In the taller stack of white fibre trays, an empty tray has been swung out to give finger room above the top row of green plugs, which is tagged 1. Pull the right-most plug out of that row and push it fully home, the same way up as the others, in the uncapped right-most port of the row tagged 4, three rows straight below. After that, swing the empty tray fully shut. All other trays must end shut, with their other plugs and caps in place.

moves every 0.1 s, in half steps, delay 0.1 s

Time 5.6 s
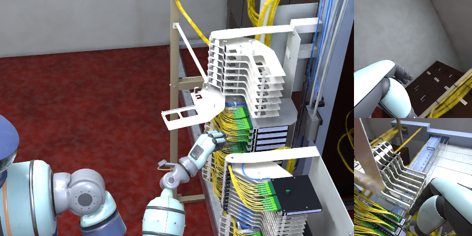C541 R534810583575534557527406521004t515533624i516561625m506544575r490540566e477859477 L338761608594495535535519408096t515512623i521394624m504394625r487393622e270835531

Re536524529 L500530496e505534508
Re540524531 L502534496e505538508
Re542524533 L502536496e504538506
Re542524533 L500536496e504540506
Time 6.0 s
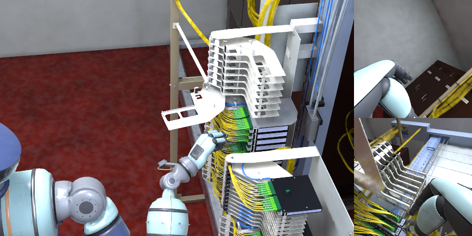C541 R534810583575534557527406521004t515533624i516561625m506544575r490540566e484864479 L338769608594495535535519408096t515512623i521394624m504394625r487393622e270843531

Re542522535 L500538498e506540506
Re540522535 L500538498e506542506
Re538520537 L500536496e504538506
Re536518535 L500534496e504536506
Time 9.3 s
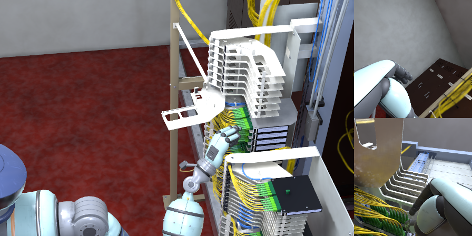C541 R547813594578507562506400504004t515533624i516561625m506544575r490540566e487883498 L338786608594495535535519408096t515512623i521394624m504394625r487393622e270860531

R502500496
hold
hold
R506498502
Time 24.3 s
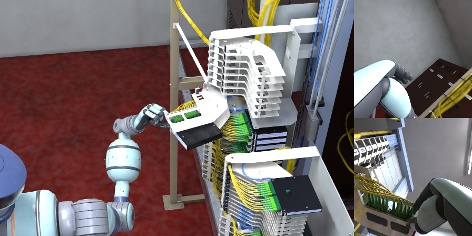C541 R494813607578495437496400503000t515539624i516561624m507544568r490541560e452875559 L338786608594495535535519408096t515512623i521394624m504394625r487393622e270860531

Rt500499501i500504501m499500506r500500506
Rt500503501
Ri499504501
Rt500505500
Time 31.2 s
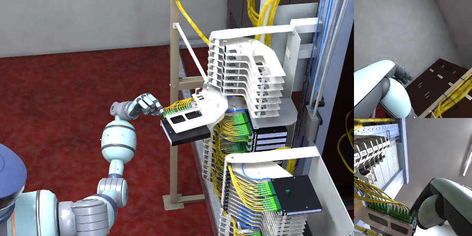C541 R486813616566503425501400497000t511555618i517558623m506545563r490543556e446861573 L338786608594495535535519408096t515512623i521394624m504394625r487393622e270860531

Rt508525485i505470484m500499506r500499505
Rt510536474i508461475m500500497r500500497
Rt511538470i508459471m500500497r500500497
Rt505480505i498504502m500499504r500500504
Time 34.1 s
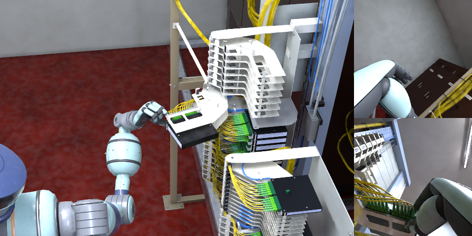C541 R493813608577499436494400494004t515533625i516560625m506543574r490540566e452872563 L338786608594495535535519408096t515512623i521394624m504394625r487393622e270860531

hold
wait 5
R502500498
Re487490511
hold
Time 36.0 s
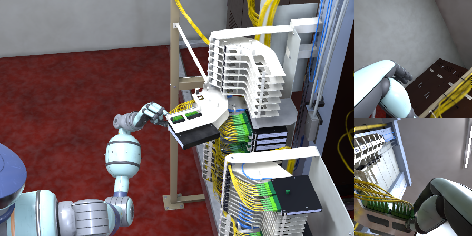C541 R493813608577499437494400494001t515536625i515561626m506543574r490540566e451872562 L338786608594495535535519408096t515512623i521394624m504394625r487393622e270860531

Rt500507497i501492498m500500498r500500498
Rt500508497i501490497m500500497
Rt500508498r500500497
Rt500509497i501490497m500500497
Rt501510497i502489497r500501498
Rt501511496i502488496m500500497r500501498
Ri502487496r500501498
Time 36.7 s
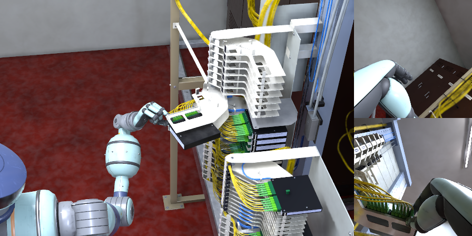C541 R493813608577499437494400494000t516540624i516559625m506544569r490541562e451872562 L338786608594495535535519408096t515512623i521394624m504394625r487393622e270860531

Rt501513495i503486495m500500498r500500498
Ri503485495
Rt501514495i503483494
R500500498t501515494i502482493
Rt501516493i502481492m500500499r500501499
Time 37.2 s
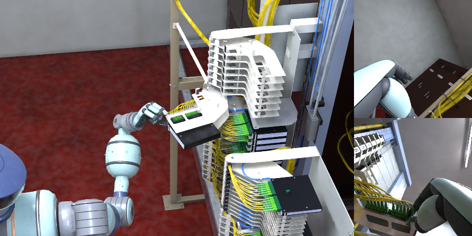C541 R493813608577499437494400494000t516540624i516559626m506544568r490541560e451872562 L338786608594495535535519408096t515512623i521394624m504394625r487393622e270860531

Rt501517493i502480492m500501498
Rt502518493i504479491
R500500496t502519492i504478490m500500499
Rt502520492i503477490
Rt503520491i495478489m500499501
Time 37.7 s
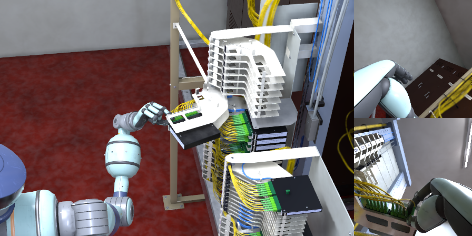C541 R493813608577499437494400494000t514542623i522557625m506544566r490542559e451872562 L338786608594495535535519408096t515512623i521394624m504394625r487393622e270860531

R498500500500502500500t505521491i498477489m500500501
R492498501500506500500t508521490i502475488r500499501
R487498507500508500500t509522489i502474487
R485498511500510500500t509524489i502474487
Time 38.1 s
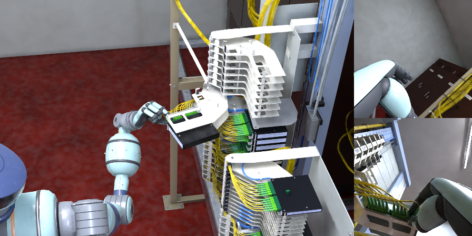C541 R492813609575499434494400495000t513542623i519556625m506544567r490541560e451870564 L338786608594495535535519408096t515512623i521394624m504394625r487393622e270860531

R485500511500512500500t510525488i503473486
R485500511500512500500t511526487r500500499
R485498509502510500500t511527486i504471485
R488498505502508500500
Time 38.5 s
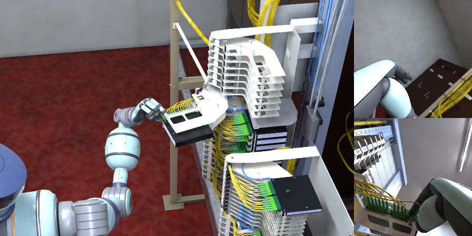C541 R489813613570499428494400495000t512542623i517556625m506544567r490541559e449865569 L338786608594495535535519408096t515512623i521394624m504394625r487393622e270860531

R492498501500506500500t512529485i505470484
R494500500500504500500t512530484i505469483m500500499r500501500
Rt513532483i506468482
Rt513532482i506468481
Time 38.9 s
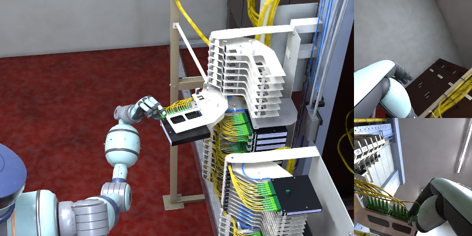C541 R488813614567499426494400496000t512542623i517556625m506544566r490542559e449863570 L338786608594495535535519408096t515512623i521394624m504394625r487393622e270860531

Rt513534481i506467481r500500499
Rt514534480i507467480
Rt511527486i505473486
R496500494t504510497i501491497r500500501
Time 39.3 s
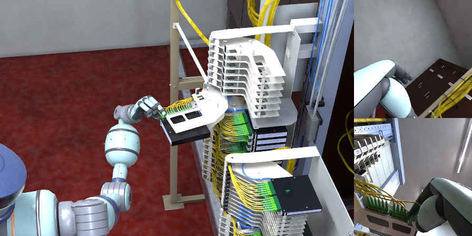C541 R488813614567499426494400496000t513542623i517555624m506544566r490542558e449863570 L338786608594495535535519408096t515512623i521394624m504394625r487393622e270860531

Rt499500500i500501500
Rt500499500i500501500
Ri500501500
R496498494t501499500
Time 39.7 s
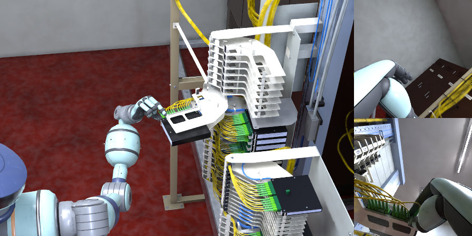C541 R488813614567499426494400496000t512541623i517559625m506544566r490542559e449864570 L338786608594495535535519408096t515512623i521394624m504394625r487393622e270860531

Rt501497500i499502499
Rt501496500i499502499
Ri499502499
hold
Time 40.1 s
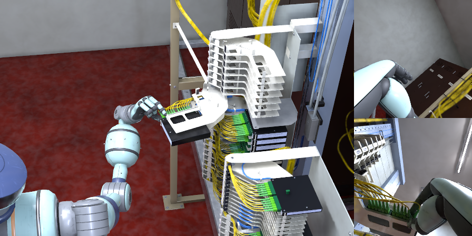C541 R488813614567499426494400496000t513537623i517561625m506544566r490542559e449864570 L338786608594495535535519408096t515512623i521394624m504394625r487393622e270860531

hold
hold
R502500494500498500500
R503500488498496500500t500501500
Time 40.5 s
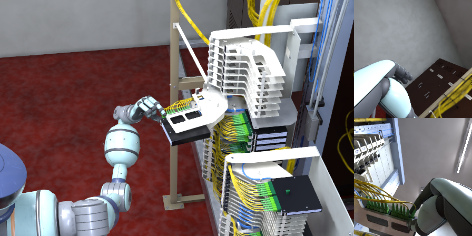C541 R488813614568499426494400496001t513537623i516562625m506544566r490542559e449864570 L338786608594495535535519408096t515512623i521394624m504394625r487393622e270860531

R505498484496496500500
R507500484496494500500i500499500
R509500483496492498500i500498500
R509500481494490498500
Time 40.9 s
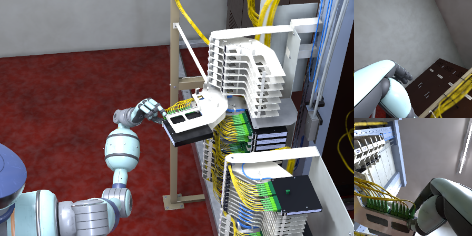C541 R489813611571496430493400498001t513537624i516562625m506544566r490542559e450868566 L338786608594495535535519408096t515512623i521394624m504394625r487393622e270860531

R511500481494490500500t499500500
R511500483494492500500
R509500485494492498500i500497500
R509500487496494498500
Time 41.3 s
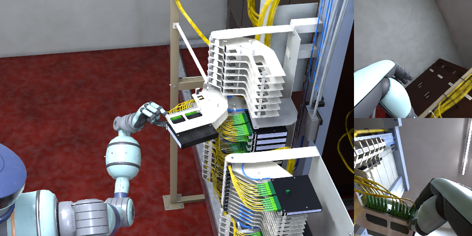C541 R491814608576492435492400503001t513537624i516562625m506544566r490542559e452874561 L338786608594495535535519408096t515512623i521394624m504394625r487393622e270860531

R507500488496496500500
R505500490498496500500i500496499
Rt499500499
Ri500496498
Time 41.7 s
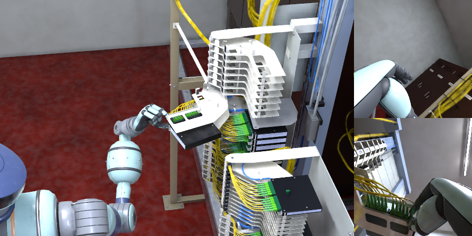C541 R493814607578491437491400504001t512537623i516561626m506544566r490542559e453875558 L338786608594495535535519408096t515512623i521394624m504394625r487393622e270860531

hold
R500498496t501500500i501496498
Rt503500501
Rt515498501
Rt521498500
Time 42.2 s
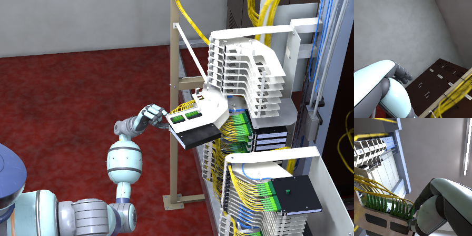C541 R493813607577491437491400504001t516536624i517560624m506544566r490542559e453875558 L338786608594495535535519408096t515512623i521394624m504394625r487393622e270860531

Rt520498499
Rt501500500
Rt491501500
Rt488501501
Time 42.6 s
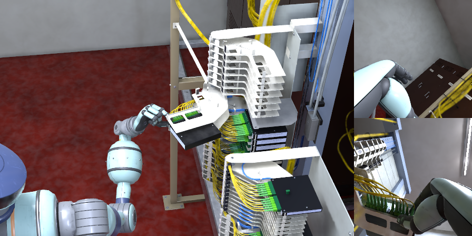C541 R493813607577491437491400504002t528535624i517560624m506544566r490542559e453875558 L338786608594495535535519408096t515512623i521394624m504394625r487393622e270860531

hold
hold
hold
Rt494496500i499501501m500500505r500498507
Ri498501501
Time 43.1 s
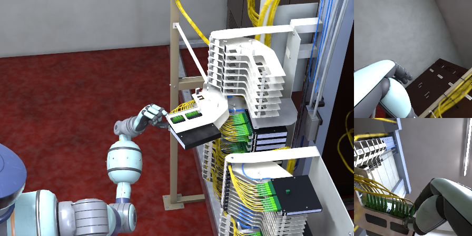C541 R493813607577491437491400504002t520535624i516561625m506544567r490541561e453875558 L338786608594495535535519408096t515512623i521394624m504394625r487393622e270860531

Rt495497500i498501501r500499505
Rm500500502
Rm500500502
Ri500499500m500500502
Rm500500502
R502498496m500500502
hold
R502498496
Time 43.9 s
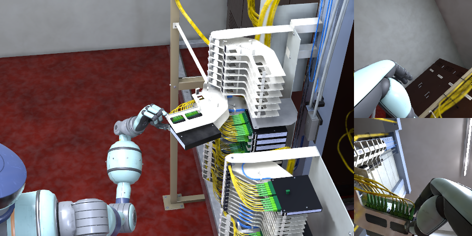C541 R493813607577491437491400504006t515532624i515562626m506544574r490540566e453875558 L338786608594495535535519408096t515512623i521394624m504394625r487393622e270860531

R502498496
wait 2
Rt500501500i501497500
Rt500505500i501494500
Ri501495500
Rt500504500i500499499
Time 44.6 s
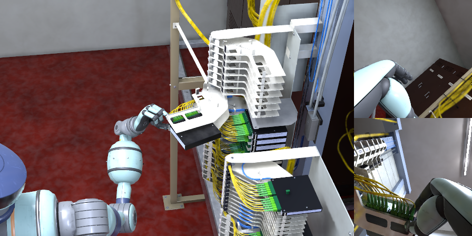C541 R493813607577491437491400504003t515534624i516560627m506544574r490540566e453875558 L338786608594495535535519408096t515512623i521394624m504394625r487393622e270860531

Rt500504500
Rt500505498i501489497m500500499
Rt501514494i503479493m500500497r500500497
R500498496t502523490i505470488
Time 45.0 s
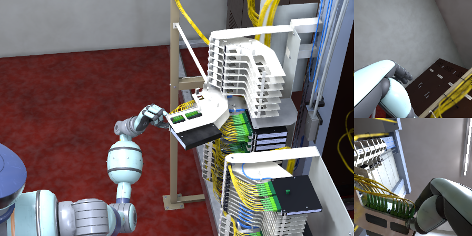C541 R493813607577491437491400504000t515538624i516559626m506544574r490540566e453875558 L338786608594495535535519408096t515512623i521394624m504394625r487393622e270860531

Rt503524489i506470486m500500497r500500497
Rm500500497r500500497
Rm500500497
Rm500500497r500500497
Rm500500497r500501497
hold
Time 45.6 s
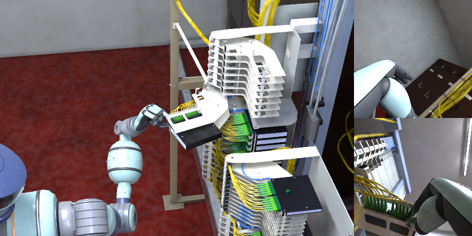C541 R493813607577491437491400504000t516539623i516557626m507544567r490541559e453875558 L338786608594495535535519408096t515512623i521394624m504394625r487393622e270860531

Rm500500497r500501497
hold
R498500500
R494500504500502502500m500501498r500501499
R489500509500508502500
R487500513500512500500
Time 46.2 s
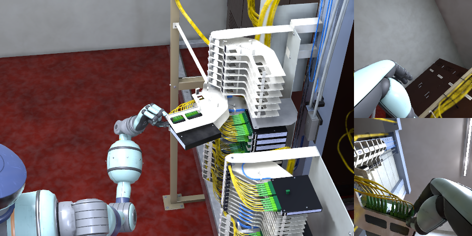C541 R492813608577491436492400504000t516540623i516557626m507545564r490542556e452874560 L338786608594495535535519408096t515512623i521394624m504394625r487393622e270860531

R487500515500512500500
R487498513502510500500
R487498513500510500500
R489498511500510500500
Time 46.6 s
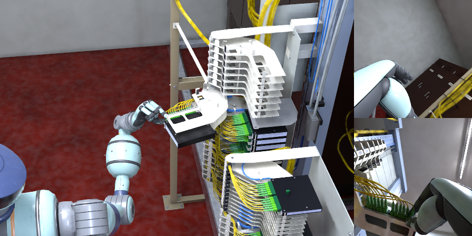C541 R489813611571491430492400504000t516539623i516557626m507545563r490542556e451869565 L338786608594495535535519408096t515512623i521394624m504394625r487393622e270860531

R491498507500508500500
R494500504500504502500
hold
hold
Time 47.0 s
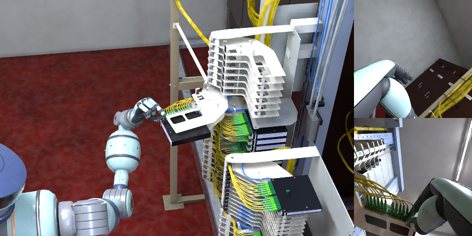C541 R487813613567491427493400505000t516539623i516557626m507545563r490542556e450867567 L338786608594495535535519408096t515512623i521394624m504394625r487393622e270860531

R500500496
hold
Rt503528486i507466482r500501500
Rt506540474i511455468
Rt506542472i511454466
Rt507543472i512453465m500500499
R500498496i512452464
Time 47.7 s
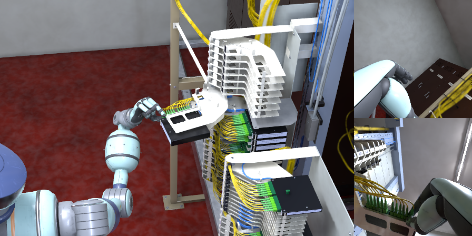C541 R487813613567491427493400505000t516541622i516558626m507545563r490543556e450867567 L338786608594495535535519408096t515512623i521394624m504394625r487393622e270860531

Rt506540473
hold
hold
R498496500
R498496504
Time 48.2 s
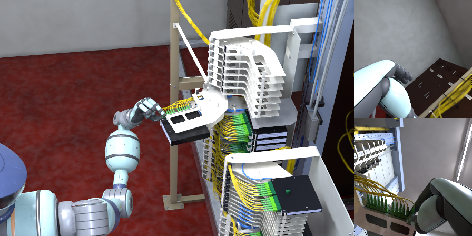C541 R487813614567491427493400505000t515542622i516558626m507545563r490543556e450867567 L338786608594495535535519408096t515512623i521394624m504394625r487393622e270860531

R498496506
R495498510
R493498512500500500500
R491498513
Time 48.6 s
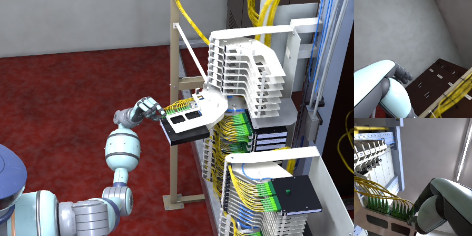C541 R487813614567492426493400504000t514541623i516558626m507545563r490543556e450866569 L338786608594495535535520408096t515512623i521394624m504394625r487393622e270860531

R491498513
R491498511
hold
hold
R491498513t510540473i512451463
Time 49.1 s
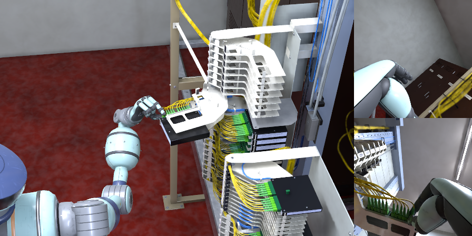C541 R487813615567492426493400504000t513542622i516558626m507545563r490543556e450865569 L338786608594495535535520408096t515512623i521394624m504394625r487393622e270860531

R489498515
hold
R491500513t509541472i512451465
hold
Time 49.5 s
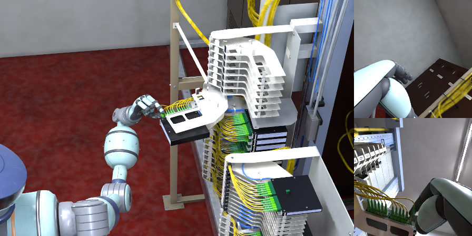C541 R486813618567491426493400505000t513544621i516560626m507545563r490543556e449863571 L338786609594495535535519408096t515512623i521394624m504394625r487393622e270860531

Rt508537475i512448463
Rt510534477i513446461
hold
Rt517530480i511449462
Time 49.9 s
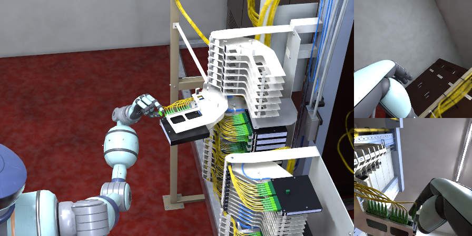C541 R486813618567492426493400505000t509560613i522524608m507547562r490543556e449863570 L338786608594495535535519408096t515512623i521394624m504394625r487393622e270860531

Rt510515491i501497500
Rt504504499i495515517m500498500r500500499
Rt503498503i495519518m500499499r499501498
Rt503491506i496518513m500500499
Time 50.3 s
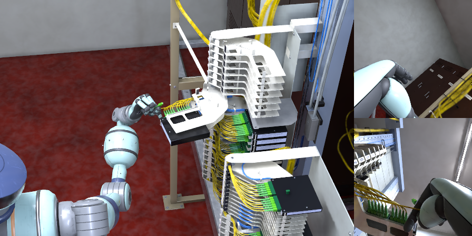C541 R486813618567492426493400505000t512564612i522522609m506547562r490544555e449863570 L338786608594495535535519408096t515512623i521394624m504394625r487393622e270860531

Rt503475512i495528516m500496512r500497511
Rt503475511i495525515
Rt503479510
Ri498513506
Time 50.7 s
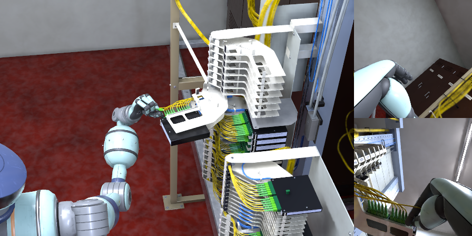C541 R486813618567492426493400505000t510549620i519536619m506543573r490540565e449863570 L338786608594495535535519408096t515512623i521394624m504394625r487393622e270860531

Ri498511505
Rt506493504
Rt506497503
R500496494t507498503
